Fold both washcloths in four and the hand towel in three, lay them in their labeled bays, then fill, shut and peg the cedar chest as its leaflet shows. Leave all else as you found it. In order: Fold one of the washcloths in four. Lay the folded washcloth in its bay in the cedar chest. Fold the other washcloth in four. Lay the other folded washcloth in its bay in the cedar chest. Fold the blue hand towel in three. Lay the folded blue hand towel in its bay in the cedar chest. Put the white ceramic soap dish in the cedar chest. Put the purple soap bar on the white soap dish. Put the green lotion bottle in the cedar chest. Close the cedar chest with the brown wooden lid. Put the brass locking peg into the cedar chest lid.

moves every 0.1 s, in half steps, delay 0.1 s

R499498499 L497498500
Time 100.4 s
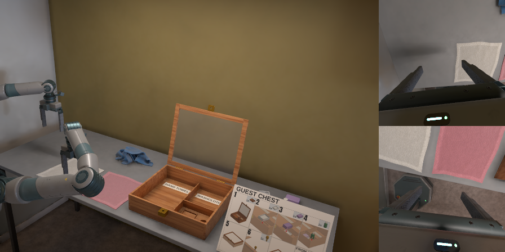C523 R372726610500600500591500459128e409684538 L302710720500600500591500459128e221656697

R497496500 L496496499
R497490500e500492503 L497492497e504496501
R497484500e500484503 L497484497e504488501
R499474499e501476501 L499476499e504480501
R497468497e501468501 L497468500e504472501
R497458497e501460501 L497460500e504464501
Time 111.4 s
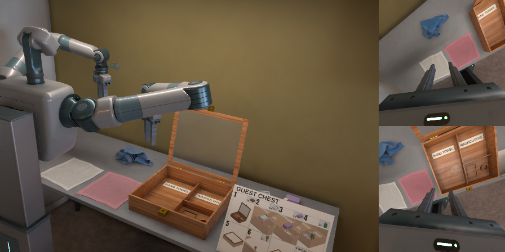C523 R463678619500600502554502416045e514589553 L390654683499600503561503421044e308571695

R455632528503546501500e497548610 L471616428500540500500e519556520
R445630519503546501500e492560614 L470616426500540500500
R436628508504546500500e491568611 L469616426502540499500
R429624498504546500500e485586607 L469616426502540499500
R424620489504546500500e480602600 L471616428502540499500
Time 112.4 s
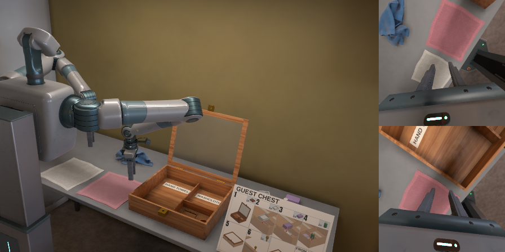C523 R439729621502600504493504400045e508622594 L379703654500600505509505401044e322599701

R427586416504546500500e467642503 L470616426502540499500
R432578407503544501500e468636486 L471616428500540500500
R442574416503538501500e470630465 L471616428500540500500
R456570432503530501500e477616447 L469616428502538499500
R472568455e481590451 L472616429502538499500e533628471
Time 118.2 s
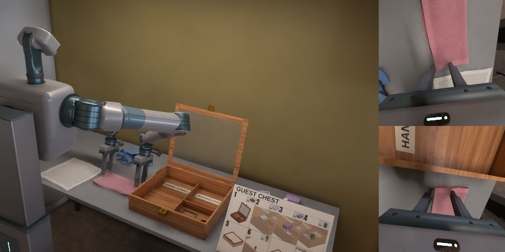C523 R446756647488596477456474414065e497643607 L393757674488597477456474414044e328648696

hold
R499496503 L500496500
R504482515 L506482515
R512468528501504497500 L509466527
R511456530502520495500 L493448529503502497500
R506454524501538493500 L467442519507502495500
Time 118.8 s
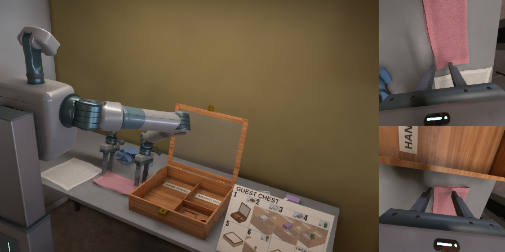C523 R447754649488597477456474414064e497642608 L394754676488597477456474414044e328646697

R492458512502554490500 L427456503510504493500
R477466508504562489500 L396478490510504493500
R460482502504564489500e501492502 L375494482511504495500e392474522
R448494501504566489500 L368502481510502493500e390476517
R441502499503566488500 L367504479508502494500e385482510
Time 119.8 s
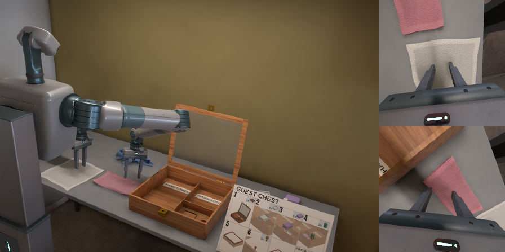C523 R434748652489599491404487474064e497640609 L353749673495599491451490413044e288636703

R440506497506566489500 L369504478508504494500e352514459
R444506496503568488500 L367504479508502494500e346514446
R449510498503566488500 L367504479511502495500e342520431
R455516497504564489500 L367504479511502495500e345508423
R462526497503550492500 L369504478511504495500e350500414
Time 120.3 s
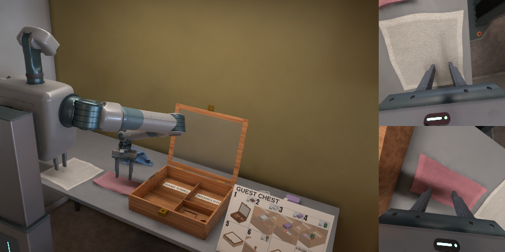C523 R421750652496600498403497525064e490649614 L323750669500600498449499414044e250639690

R468534496504536494500 L376504479511504495500e357498405
R480546498 L392502481509502496500
R488550497 L411502486507502497500
R494540496500504500500 L444500491
hold
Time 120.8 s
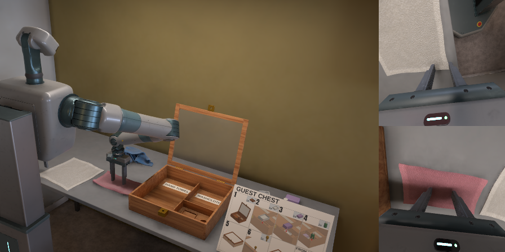C523 R416757652500600500410500544064e485656616 L302751666503600505447506415044e229638676

hold
hold
hold
hold
hold
L501496497
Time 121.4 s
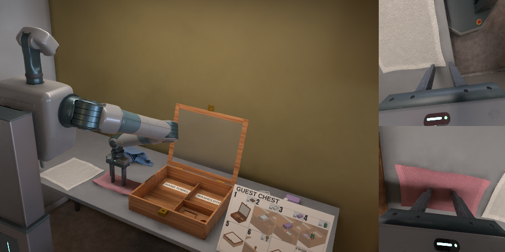C523 R415759652500600500410500545064e484658616 L298751665504600505447506415044e226637673

hold
L501496497
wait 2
R501506497500500500490
R499504498500500500490
R501504497500500500490
R501504497501500502490
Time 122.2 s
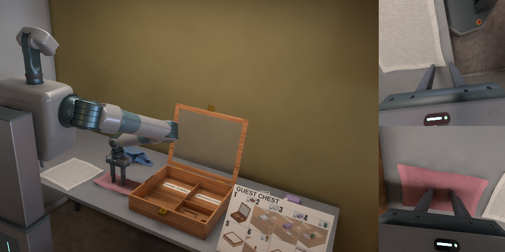C523 R415759652500600500410500545055e484658616 L298751665504600505447506415044e226637673

R503504497501500502490
R501504497501500502490
R503504497500500500490
R503506497500500500490
R503506497500500500490
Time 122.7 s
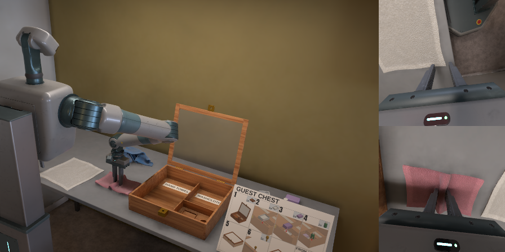C523 R415759652499600500411499545025e484658616 L298751665504600505447506415044e226637673

R503504497500500500490
R503504497500500500491
R503504497500498500491
R503506497500498500493
R503506497500500500493
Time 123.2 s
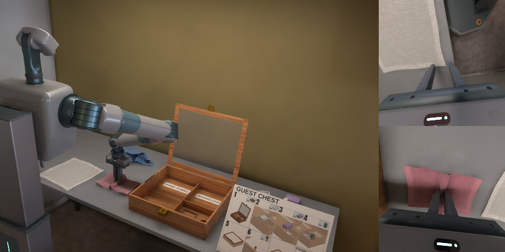C523 R415759652499600500410499545013e484658616 L298751665504600505447506415044e226637673

R503506497500500500495
R502506495500500500495
Re498496505
hold
hold
hold
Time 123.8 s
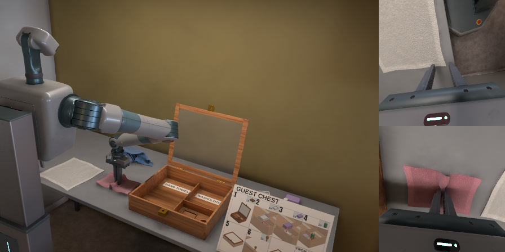C523 R415759652499600501410499544009e484657616 L298751665504600505447506415044e226637673

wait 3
R503476497
R503446497
R501414497
R502392499
R510384498e528428503
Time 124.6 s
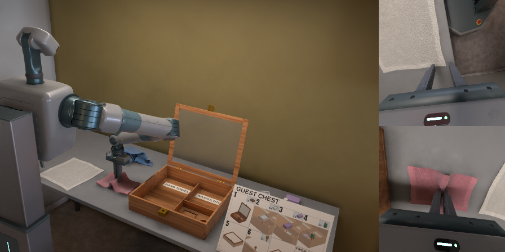C523 R415753652499600501410499544008e486653616 L298751665504600505447506415044e226637673

R526382500e534422494
R551388502e548418475
R577398502e557418456
R602414504500502500500e563424438
R622428504e565434422
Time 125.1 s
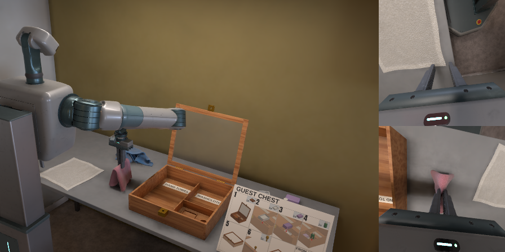C523 R422730653499600501410499544008e494638613 L298751665504600505447506415044e226637673

R632440504e561442415
R638444506500502500500e554448414
R639448506e548452414
R639452506499502498500
R640464497499502498500
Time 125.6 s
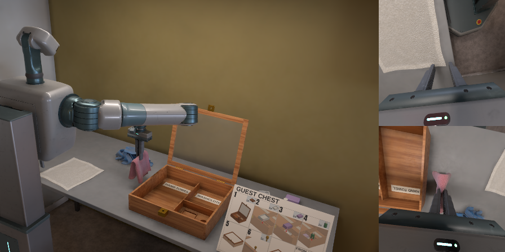C523 R448717654499600501411499545008e507626596 L298751665504600505447506415044e226637673

R642480485
R637502470
R632524457
R624542445e520510415
R620552440e516510421
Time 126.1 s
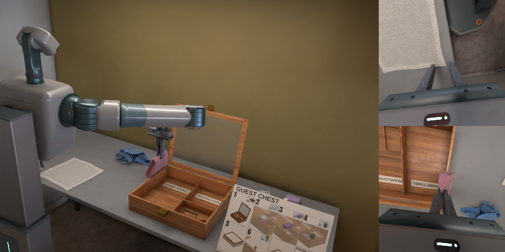C523 R476714651499600500411499546008e513623578 L298751665504600505447506415044e226637673

R617554437e513508425
R617552437
R615544438
R613538439
R609534440500500500500
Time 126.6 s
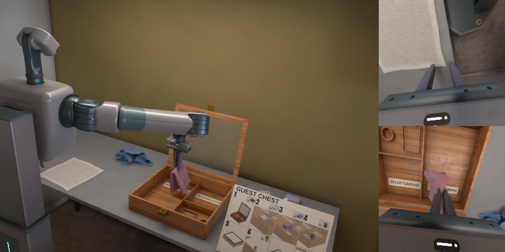C523 R500725639499600500411499546008e516625562 L298751665504600505447506415044e226637673

R606534442501502502500
R597536448504502505500
R590542451506500508500
R582544454507500510500e499512477
R579548455507500512500e498514486
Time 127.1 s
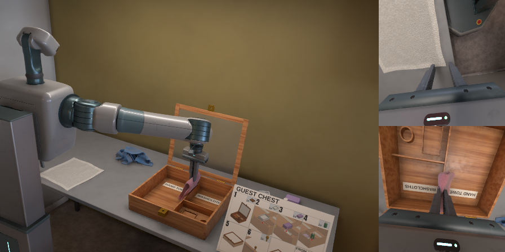C523 R522733628496600501412496546008e517627551 L298751665504600505447506415044e226637673

R572548460507500512500
R567548463507500512500
R562546467507500512500
R558548469507500510500
R556546469
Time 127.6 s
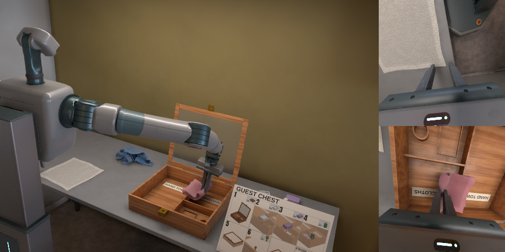C523 R537743620487599506412486546008e516631550 L298751665504600505447506415044e226637673

R553542471503500503500
R551538472
R547534473
R533524481
hold
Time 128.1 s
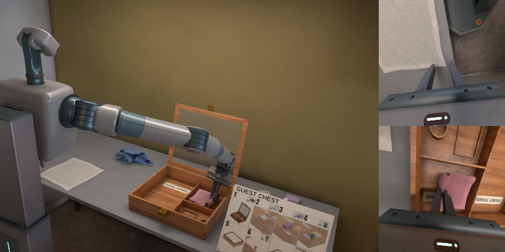C523 R548752615484598508413482545008e515638554 L298751665504600505447506415044e226637673

R504504494
hold
hold
hold
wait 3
R499498498500500500522
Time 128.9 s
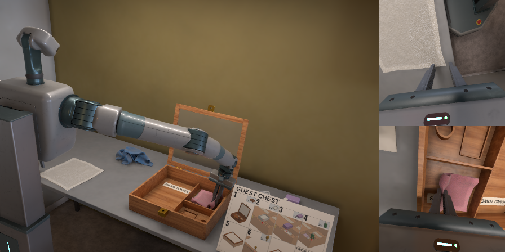C523 R550754613484598508413482545008e515639554 L298751665504600505447506415044e226637673

hold
hold
hold
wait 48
R497492499
R501472497
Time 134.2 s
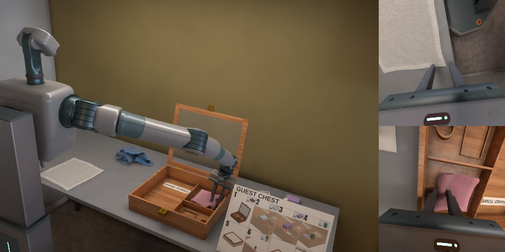C523 R550754613484598508413482545030e515640555 L298751665504600505447506415044e226637673

R505446496500498500500
R501416497501492497500
R491392499501484497500
R469384504502476495500
R442390507502472495500
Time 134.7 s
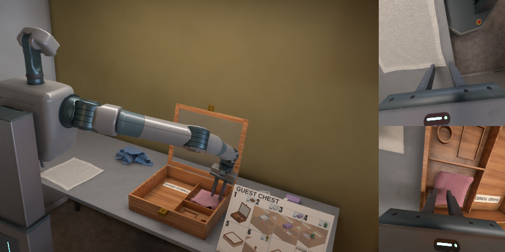C523 R551743613485599508411483542030e516633549 L299751665504600505447506415044e226637673

R409418511500470496500e501454452
R383448511500470496500e499464457
R368472513501472497500
R361486511501474497500
R359490512501474497500
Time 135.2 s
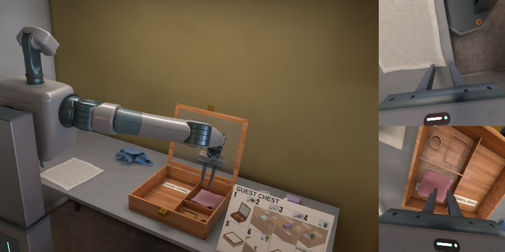C523 R533728615488599506404487523030e516624539 L298751665504600505447506415044e226637673

R357492511501474497500
R357494511501474497500
R359494510501474497500
R359494512501474497500
R359494512503474497500e503506542
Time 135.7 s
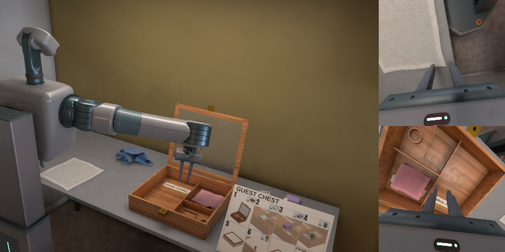C523 R505727618490599504401490505030e516624538 L298751665504600505447506415044e226637673

R358496513503474497500
R359498512501474497500
R359498512501474497500
R359498512501474497500
R359498512501474497500e494526598
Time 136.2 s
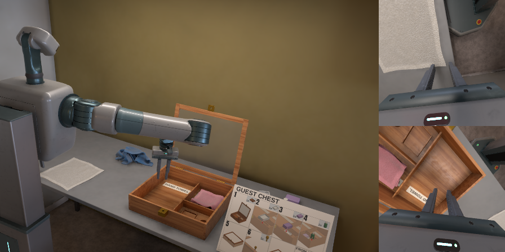C523 R476726621492600503401493487030e517627548 L298751665504600505447506415044e226637673

R359498512501474497500e489528611
R359498512503474497500e481528623
R359498512502474495500e472536634
R359498512502472495500e462542640
R359498512501474497500e449544646
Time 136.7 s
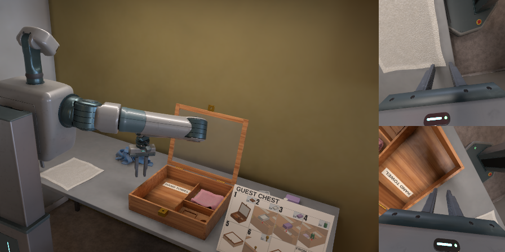C523 R448726624495600503405496469030e514632571 L298751665504600505447506415044e226637673

R359498512501474497500
R359498512501474497500
R361502512503474497500
R361506512503474497500e395546647
R361514512500474496500
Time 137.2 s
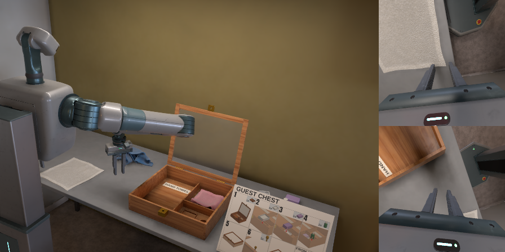C523 R419726627497600503413499451030e501642601 L298751665504600505447506415044e226637673

R362520513500472496500
R366530512500472496500
R368538511503472497500
R369546510503474497500e364554584
R371552509503474497500e363550572
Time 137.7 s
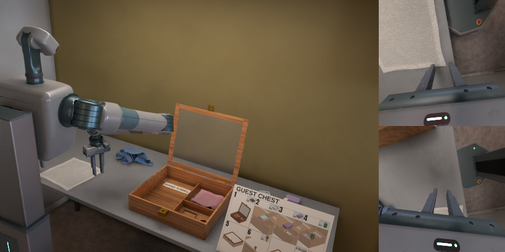C523 R391731630500600503424502436030e475653627 L298751665504600505447506415044e226637673

R374554510503474497500
R376558510503474497500
R377558512503474497500
R380558510501474497500
R393550509501478497500
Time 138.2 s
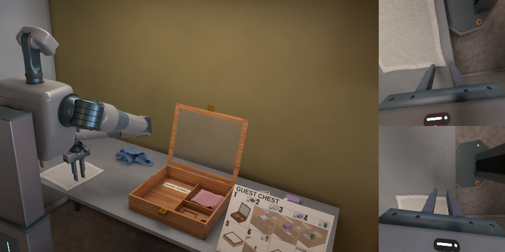C523 R365743633503600505437505423030e447664639 L298751665504600505447506415044e226637673

R412540507502482499500
R443526505502488499500
R472512501
hold
hold
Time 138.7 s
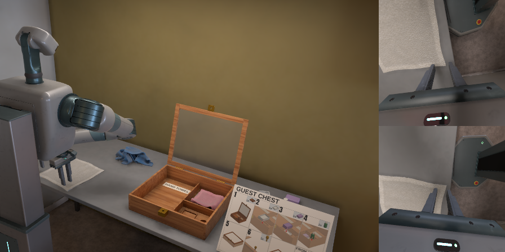C523 R349751634504600505447507416030e429669642 L298751665504600505447506415044e226637673

hold
hold
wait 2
R503498497
hold
hold
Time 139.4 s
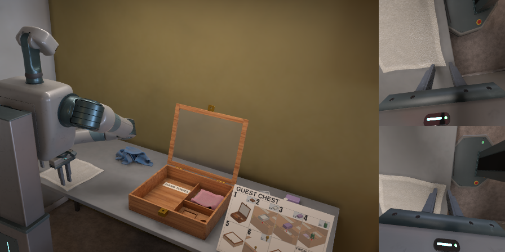C523 R349751634504600506447507416030e429669642 L298751665504600505447506415044e226637673

hold
hold
R502518495500500500514 L506516498502500499500
R506536493e499512494 L509534496
R506554493 L509552496
R505556496 L507556497
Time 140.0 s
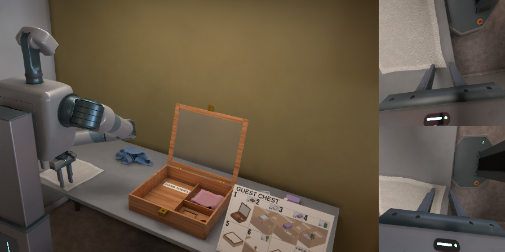C523 R349754634504600506447507416044e429670641 L299754665504600506447507416044e227638674

R503542497 L503542497
R501522497 L501522497
hold
hold
hold
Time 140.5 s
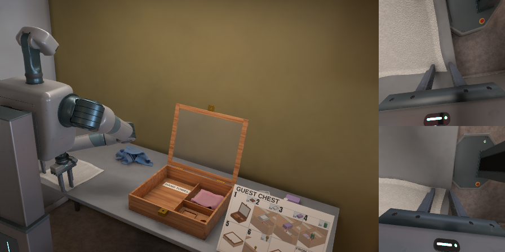C523 R350760634504600506447507416044e429673640 L299760665504600506447507416044e230643675

R501502497500500500460 L501502497500500500460
R501502497500500500460 L501502497500500500460
R501502497502500499460 L499500498500500500470
R500502496500500500493
R500504496500500500495
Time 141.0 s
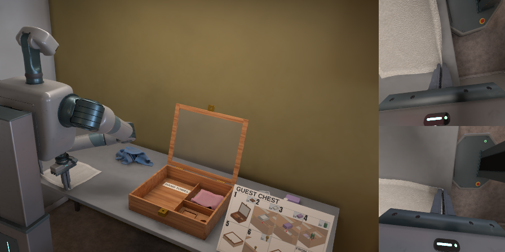C523 R350760634504600506447507416007e429673640 L300760665504600506447508416004e230643675

L498502496
hold
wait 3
R508480508496500502500 L506480508497498503500
R515456520493500505500 L513454520493498505500
R525430537490500507500 L525428537490500507500
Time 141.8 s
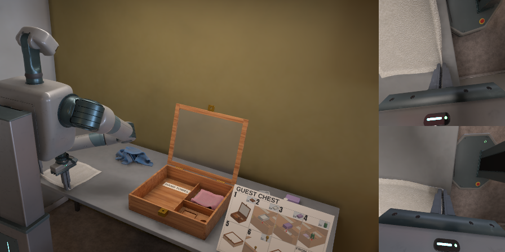C523 R350759634504600506447507415004e429673640 L300759666504600506447507415004e230643675

R534414549488500507500 L534414549489500509500
R541412561486500508500 L540412559487500510500
R545418570484500509500 L546418567485500511500e548444551
R551432578483500512500 L551432578483500512500
R554448586481500512500 L554448586481500512500
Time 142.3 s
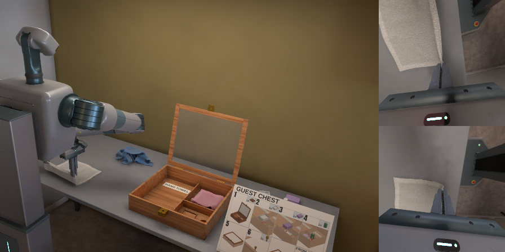C523 R357743646498600497447496415004e440661643 L307743677498600497447497415004e234634681

R558472590481500512500 L558470590481500512500
R560494594483500512500 L559492592482500510500
R559520592485500511500 L558518590484500509500
R557540589487500510500 L555538587486500508500
R552560580488500507500 L552558580488500507500
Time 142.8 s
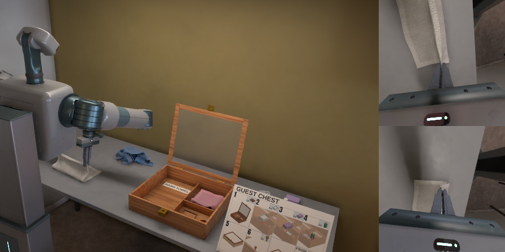C523 R370742667490598483448480417004e451655642 L320741698490598483448480417004e255631694

R547572574492500506500 L547572574492500506500e605550531
R539574561495500504500 L539574561495500504500e592550522
R533570547497500503500 L531568548497500503500
R523548527 L521546528
hold
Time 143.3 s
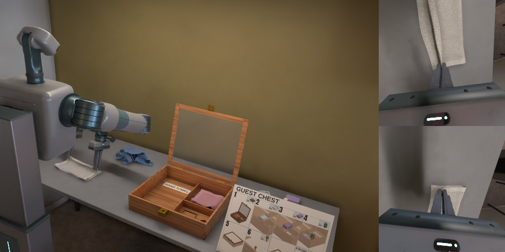C523 R377755679486597478449474418004e448660641 L327755710487597478449474418004e270638699

L503506503
hold
hold
hold
R502498499500500500540 L499498498500500500540
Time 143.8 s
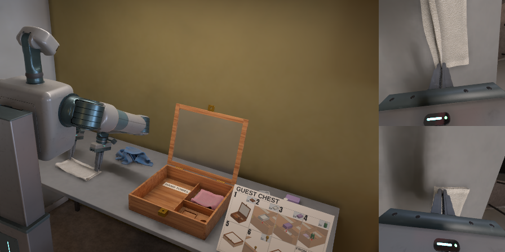C523 R378757680486597479449475418004e447662640 L328757711487597478449475418004e273641699

R501498497500500500540
R501498497500500500540
R499498498500500500521
hold
hold
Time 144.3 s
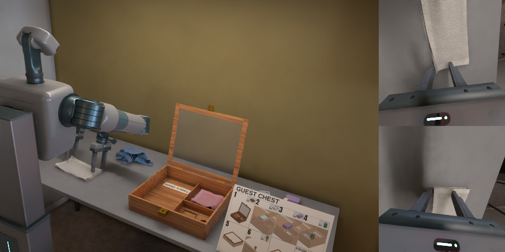C523 R378757680486597479449475418064e447662641 L328757711487597478449475418044e273641699

R506490504 L507488506
R515474520 L516470522
R519460529499510498500 L509448531506498498500
R515452526500528496500 L486428528511496495500
R503456516501546491500 L447424518517494493500
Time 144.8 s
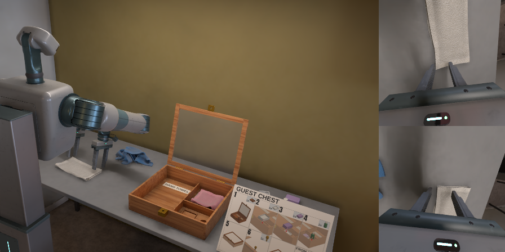C523 R380753684486597479447475419064e447660641 L329752715488597479449476417044e273639699

R487462510504558489500 L411428510519492490500e379442467
R472474506503564488500 L385438506521492489500e361446451
R458488503503566488500 L373444502520492487500e355450436
R449498502503568488500 L379450502519494490500e365466427
R442504503503568488500 L394456502516494491500e385472430
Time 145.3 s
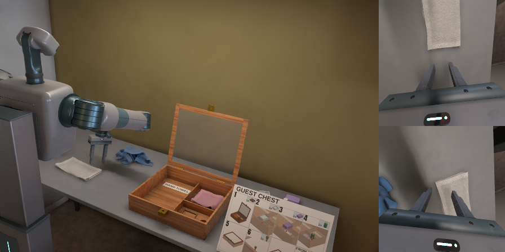C523 R376747686487598486417481448064e448657642 L309739717496600493452492413044e249628692

R442504503504568489500 L424468500513496494500
R442504503504566489500 L456480499507498497500
R442504503504566489500
R444506500503566488500
R444506500503566488500
